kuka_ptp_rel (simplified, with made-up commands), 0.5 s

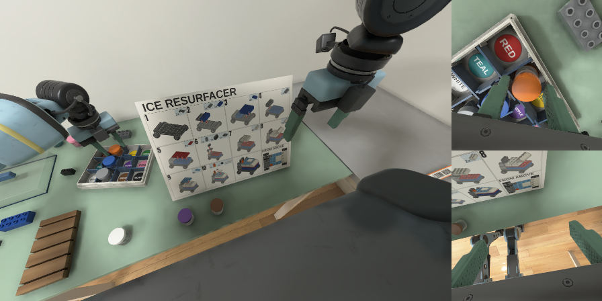R joints 16 131 29 131 126 -72 51, 366 -280 244, 0 0 -100, 0 -100 0, 110. L joints 110 29 -79 62 -102 91 -119, 650 248 50, 0 1 -100, 48 -88 -1, 46. Torso joints 345. Base. Camera 204 -24 477, 57 -20 -80, -33 -95 0

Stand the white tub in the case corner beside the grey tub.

R: PTP_REL {A1 0.05, A2 -0.02, A3 -0.01, A4 0.04, A5 0.00, A6 -0.01, A7 0.02}
L: PTP_REL {A1 0.85, A2 0.61, A3 0.28, A4 1.49, A5 0.45, A6 1.21, A7 0.79}
L: GRIP(44.6)
